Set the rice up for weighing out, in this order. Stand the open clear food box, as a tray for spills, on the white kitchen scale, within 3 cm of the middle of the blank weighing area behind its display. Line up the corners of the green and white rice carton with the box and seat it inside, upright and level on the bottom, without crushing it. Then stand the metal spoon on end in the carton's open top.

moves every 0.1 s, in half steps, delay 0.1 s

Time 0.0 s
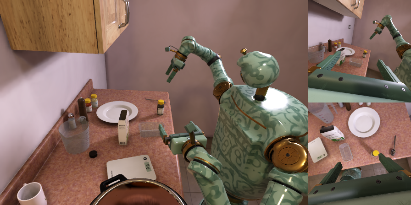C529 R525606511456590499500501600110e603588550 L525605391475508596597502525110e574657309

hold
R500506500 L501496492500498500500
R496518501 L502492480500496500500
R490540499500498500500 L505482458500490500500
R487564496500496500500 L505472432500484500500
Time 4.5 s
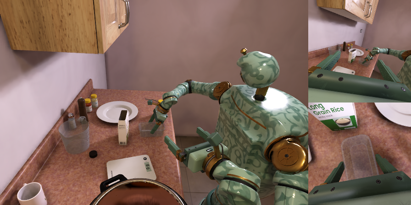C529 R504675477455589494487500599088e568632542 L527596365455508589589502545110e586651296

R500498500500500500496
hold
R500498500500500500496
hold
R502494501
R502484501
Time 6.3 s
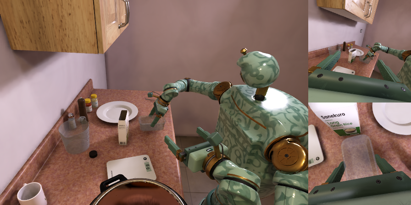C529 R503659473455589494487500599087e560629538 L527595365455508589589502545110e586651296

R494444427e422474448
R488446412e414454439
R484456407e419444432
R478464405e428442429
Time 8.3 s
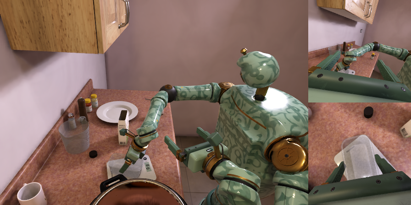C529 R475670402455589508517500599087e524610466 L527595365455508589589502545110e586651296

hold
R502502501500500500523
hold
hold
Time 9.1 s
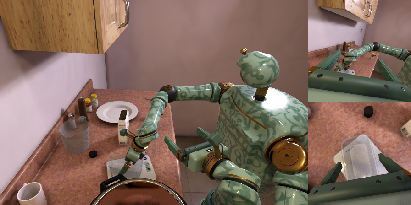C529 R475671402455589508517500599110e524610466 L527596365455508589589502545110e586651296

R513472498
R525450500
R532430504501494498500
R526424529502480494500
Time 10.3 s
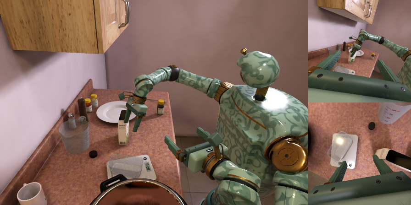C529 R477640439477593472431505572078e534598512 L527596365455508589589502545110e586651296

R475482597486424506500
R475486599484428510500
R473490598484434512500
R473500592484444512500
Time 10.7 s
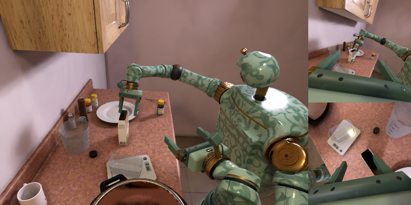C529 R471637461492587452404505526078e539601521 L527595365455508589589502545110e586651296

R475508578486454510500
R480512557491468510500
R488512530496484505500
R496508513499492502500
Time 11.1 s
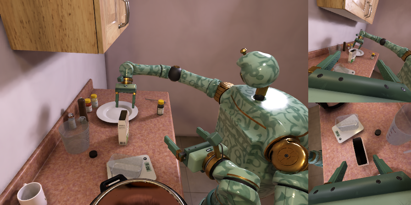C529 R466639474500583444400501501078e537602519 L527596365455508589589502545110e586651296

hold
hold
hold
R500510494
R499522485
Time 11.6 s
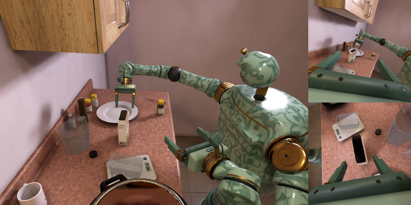C529 R466640474500583444400500500078e537603519 L527596365455508589589502545110e586651296

R498540472
R499556462499500502500
R500560460
R501556465500502500477
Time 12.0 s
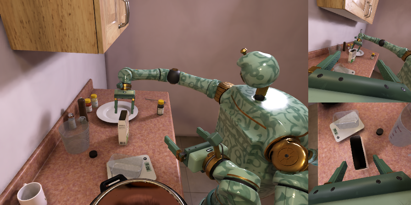C529 R466650468500583444400500500078e536608517 L527596365455508589589502545110e586651296

R502540473
R502526482
R501512490
hold
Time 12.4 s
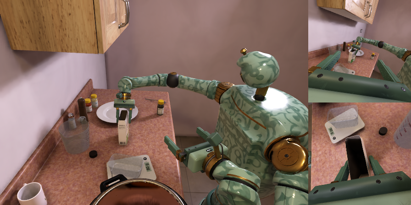C529 R466659462500583444400500501055e535612516 L527596365455508589589502545110e586651296

hold
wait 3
R502500501500500500496
hold
R500498500499500502496
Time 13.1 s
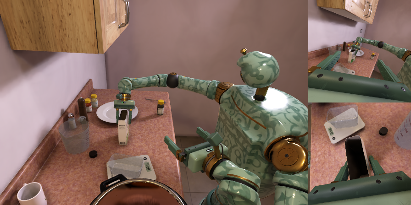C529 R466659462500583444400500501051e535612516 L527596365455508589589502545110e586651296

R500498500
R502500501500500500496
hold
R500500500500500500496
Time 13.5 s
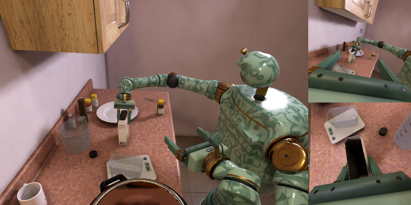C529 R466659462499583444400499501046e535612516 L527596365455508589589502545110e586651296

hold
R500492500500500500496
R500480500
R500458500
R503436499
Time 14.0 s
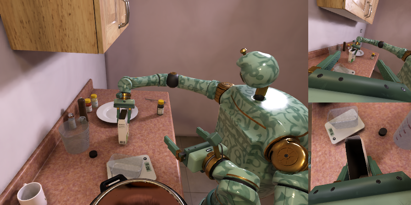C529 R465654462499583444400499501046e535610516 L527596365455508589589502545110e586651296

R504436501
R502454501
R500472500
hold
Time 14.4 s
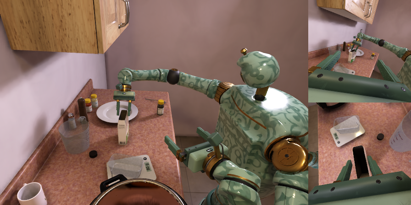C529 R466644462499583444400499501047e535605516 L527596365455508589589502545110e586651296

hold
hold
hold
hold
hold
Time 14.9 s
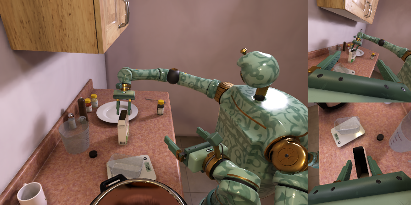C529 R466644462499583444400499501042e535605516 L527596365455508589589502545110e586651296

R502498501500500500520
hold
hold
hold
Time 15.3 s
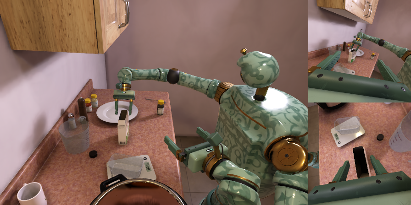C529 R466644462499583444400500501062e535605516 L527596365455508589589502545110e586651296

R500502500
R500510500
R500520500
R499534502
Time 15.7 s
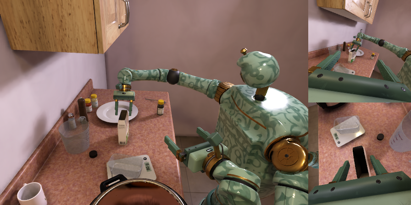C529 R466646462499583444400500501062e535606516 L527596365455508589589502545110e586651296

R499544502
R499548502
R502542501
R502532501
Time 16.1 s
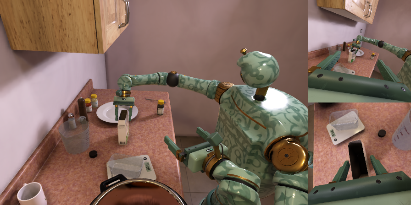C529 R465656463499583444400500501062e535611516 L527596365455508589589502545110e586651296

R502520501
hold
hold
R500498500502500501495
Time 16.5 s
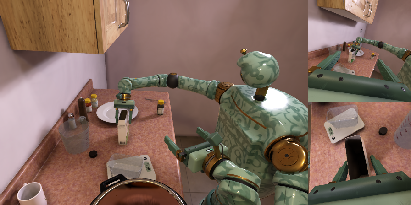C529 R465659463499583444400500501062e535612516 L527596365455508589589502545110e586651296

hold
R501500498500500500495
hold
R502498501500500500495
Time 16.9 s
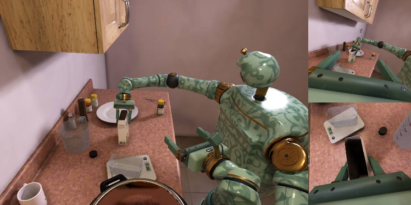C529 R465659462499583445400499501053e535612516 L527596365455508589589502545110e586651296

hold
R502500501500500500495
hold
R500500500500500500495
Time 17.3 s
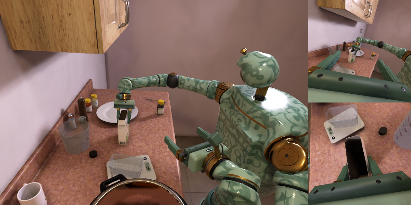C529 R465659463499583445400499501046e535612516 L527596365455508589589502545110e586651296

hold
R500500500500500500495
R500494500500500500504
R500486500
R502470501
R503454499
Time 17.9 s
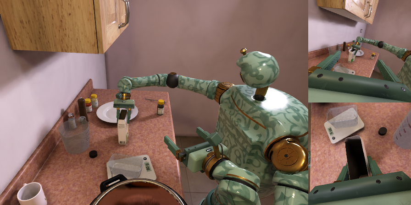C529 R465656463499583445400500501046e535611516 L527596365455508589589502545110e586651296

R502446501
R502446501
R502456501
R500470500
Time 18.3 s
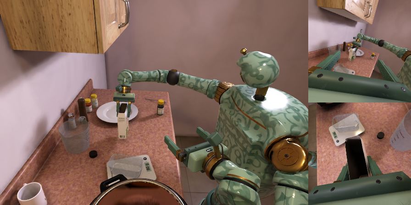C529 R465646463499583445400500501046e535606516 L527596365455508589589502545110e586651296

R500482500
hold
hold
hold
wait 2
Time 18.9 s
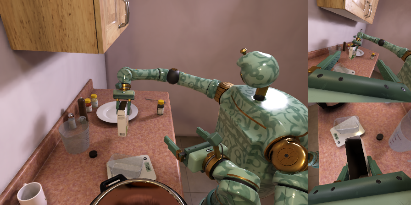C529 R465644463499583445400499501046e535605515 L527596365455508589589502545110e586651296

R504498501
hold
hold
hold
R503490490500502500500
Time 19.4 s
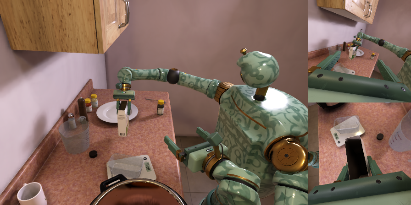C529 R466644463499583445400499501046e535605516 L527596365455508589589502545110e586651296

R505482478500506500500
R507474466499514502500
R507472458497524501500
R508474456498532499500
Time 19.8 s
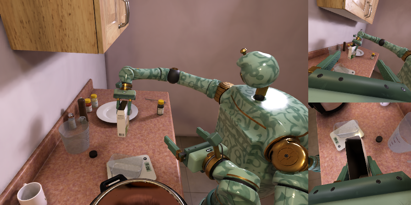C529 R466639456493583445401499512046e536604517 L527596365455508589589502545110e586651296

R508478456500534500500
R506482460500536500500
R506484462498536499500
R505486464498536499500
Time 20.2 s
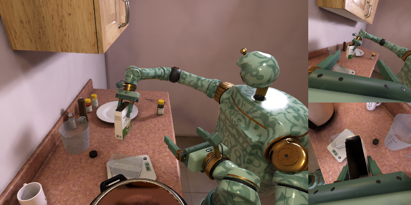C529 R467636447478583449408499538046e537603518 L527596365455508589589502545110e586651296

R507488464500536500500
R507490466500536500500
R505490466498536499500
R506492468498536499500
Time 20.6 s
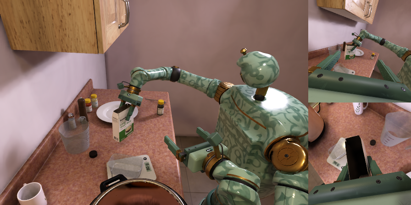C529 R468634439465583456421499562046e536601516 L527596365455508589589502545110e586651296

R506492468500536500500e492476481
R505492470500536500500e489478475
R507492471500536500500e486484470
R507494471500536500500e486482466
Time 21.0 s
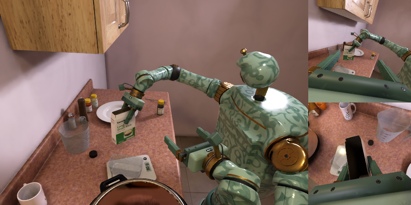C529 R469633432454583468441499581046e533597511 L527596365455508589589502545110e586651296

R508494469498536499500
R508496467498536499500
R508496469500536500500
R508496469500536500500
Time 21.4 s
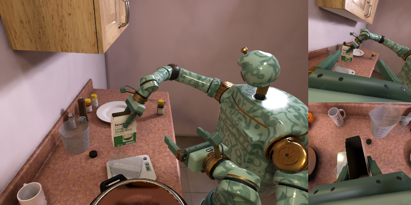C529 R471632425447583481466500594046e530593502 L527596365455508589589502545110e586651296

R508496467500534500500
R512496464500536500500
R510496461500536500500
R511500459500536500500
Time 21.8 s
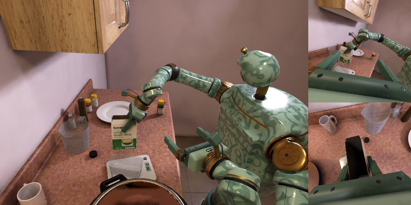C529 R472632417444583496493500600046e527589488 L527596365455508589589502545110e586651296

R512502456499534502500
R514504448499528502500
R516508444500520500500
R515510452500512500500
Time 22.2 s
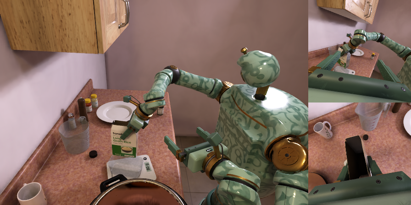C529 R475634406445583508515500599046e526587471 L527596365455508589589502545110e586651296

R510508470
R504504487
hold
hold
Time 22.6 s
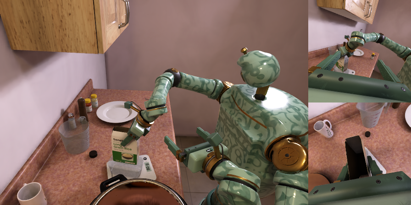C529 R476636402445583509517500599046e526588467 L527596365455508589589502545110e586651296

R502496501
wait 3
R501496503
hold
R502496501
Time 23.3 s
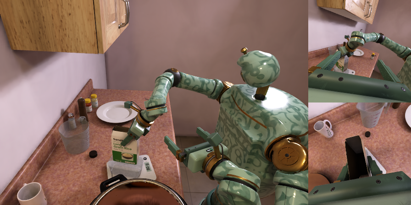C529 R476635402445583509517500599046e526588467 L527596365455508589589502545110e586651296

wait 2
R502510501
R502526501
R501544503
R503554503
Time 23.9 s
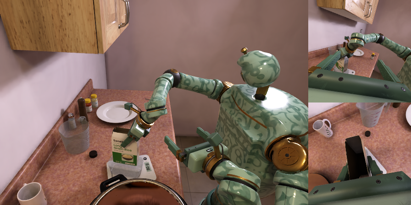C529 R476640402444583509517500599046e526591467 L527596365455508589589502545110e586651296

R504554501
R502548501
R503536499
R503520499
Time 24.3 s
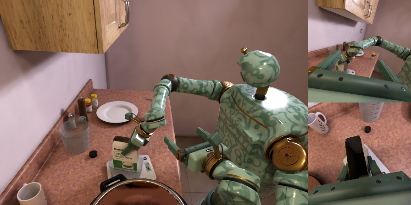C529 R476651402445583509517500599046e524598467 L527596365455508589589502545110e586651296

R502508501
hold
hold
R502502501
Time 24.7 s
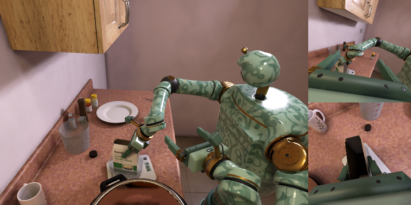C529 R476653402445583509516500599046e524598467 L527596365455508589589502545110e586651296

R502504501500500500534
hold
hold
hold
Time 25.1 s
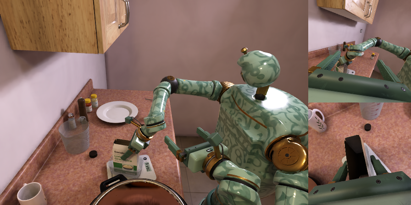C529 R476654402445583509516500599080e524599467 L527596365455508589589502545110e586651296

hold
hold
R508488501
R518474497
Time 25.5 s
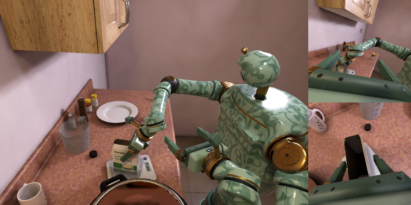C529 R477653402445583509516500599080e524598468 L527596365455508589589502545110e586651296

R531454495
R542438494
R544426501
R541428515501502498500
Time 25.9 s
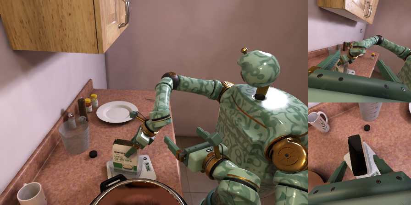C529 R484642401444583509516500599080e526589469 L527596365455508589589502545110e586651296

R517454552
R495478589499502497500
R483494606499504497500
R482502610
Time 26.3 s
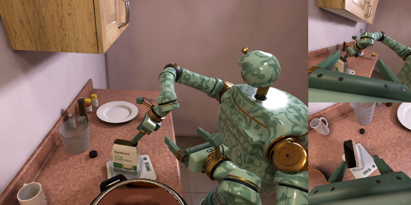C529 R486633414445583509518501598080e528585484 L527596365455508589589502545110e586651296

R484506608501504496500
R484506608
R487508607499504497500
R488510610499506497500
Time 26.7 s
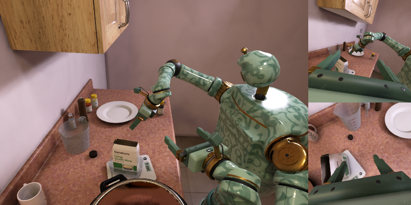C529 R482635438447584510520501598080e533587505 L527596365455508589589502545110e586651296

R491512608
R494514605501504496460
R495514608499506496460
R493514609499506497460
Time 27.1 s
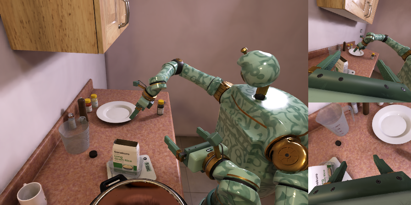C529 R480638462449586512523501597062e542592523 L527596365455508589589502545110e586651296

R495516608501504498489
R498516606501504498500
R500518607499506497500
R500518607499506496500
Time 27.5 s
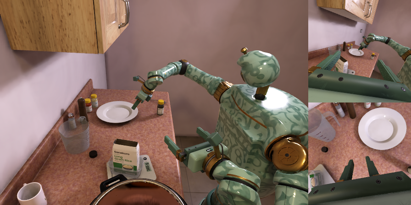C529 R479641486451586513527501596036e555598536 L527596365455508589589502545110e586651296

R500518605
R502520606501504498500
R503520608499506497500
R504520606499506497500
